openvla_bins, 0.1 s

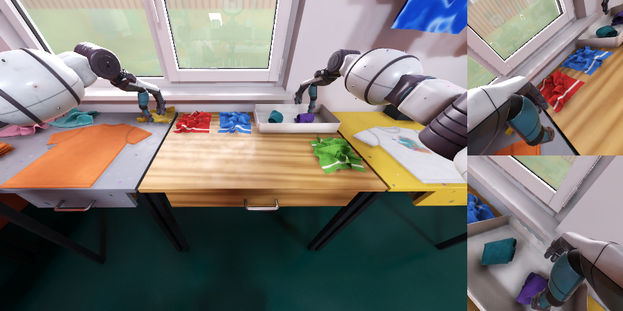R 374 -268 829, 0 75 67, -25 -65 72, 92, tips 21 2 153, 30 114 154, 6 115 154. L -339 -180 681, 0 75 67, -31 63 -71, 45, tips 21 -25 154, 29 -90 155, 5 -90 154. Base. Head 0 42. Camera 1221, 0 -74 -67

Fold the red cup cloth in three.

128 128 128 128 128 128 197 128 128 128 128 128 128 128 128 128 132 127 130 128 128 128 95 128 128 128 128 128 128 128 128 128 126 132 128 128 128
